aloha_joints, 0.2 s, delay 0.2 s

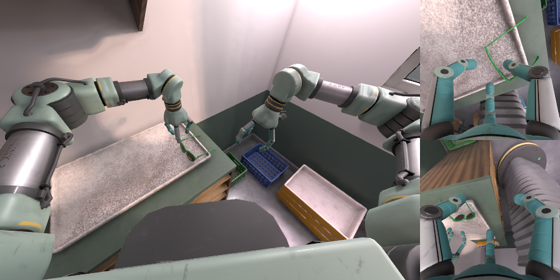R joints 89 53 -87 108 -103 96 38, 452 -205 176, -10 33 -94, -96 20 17, 96, tips 0 -56 147, 48 28 147, -49 29 147. L joints 94 20 -101 83 -115 98 -27, 553 82 130, -1 1 -100, 51 -86 -1, 55, tips 0 35 147, 31 -18 147, -31 -18 146. Torso joints 425. Base. Camera 105 -11 597, 65 -7 -76, -10 -99 0
[1.642, 0.343, -1.758, 1.442, -2.008, 1.713, -0.471, 0.39, 0.000, 0.035, 0.147, 0.031, -0.018, 0.147, -0.031, -0.018, 0.146, 1.560, 0.924, -1.516, 1.880, -1.796, 1.678, 0.661, 0.68, 0.000, -0.056, 0.147, 0.048, 0.028, 0.147, -0.049, 0.029, 0.147, 0.425, 0.000, 0.000, 0.000]

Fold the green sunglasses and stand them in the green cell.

[1.640, 0.330, -1.755, 1.423, -2.003, 1.705, -0.488, 0.38, 0.000, 0.035, 0.147, 0.031, -0.018, 0.147, -0.031, -0.018, 0.146, 1.559, 0.924, -1.516, 1.879, -1.796, 1.677, 0.660, 0.68, 0.000, -0.056, 0.147, 0.048, 0.028, 0.147, -0.049, 0.029, 0.147, 0.425, 0.000, 0.000, 0.000]
